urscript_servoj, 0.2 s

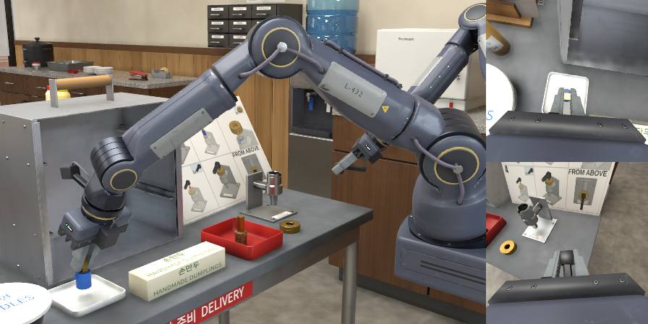R joints 34 41 40 131 28 -32 106, 481 -123 109, 67 31 -68, 42 -91 0, 23. L joints 35 47 -23 65 -141 -39 -71, 536 620 71, 49 3 -87, 7 -100 0, 11. Torso joints 467. Base. Camera -307 1131 486, 65 -72 -24, -74 -67 0
servoj([0.5934, 0.7242, 0.7041, 2.2862, 0.4949, -0.5527, 1.8473]) # right
rq_move(201) # right
servoj([0.6052, 0.8226, -0.4084, 1.1285, -2.4636, -0.6889, -1.2352]) # left
rq_move(229) # left
set_torso([0.467])
set_base([0.000, 0.000, 0.0000])

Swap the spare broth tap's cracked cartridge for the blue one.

rq_move(255) # right
servoj([0.5718, 0.6753, -0.3475, 1.3672, -2.3597, -0.4830, -1.2790]) # left
rq_move(255) # left
set_base([0.000, 0.000, 0.0004])
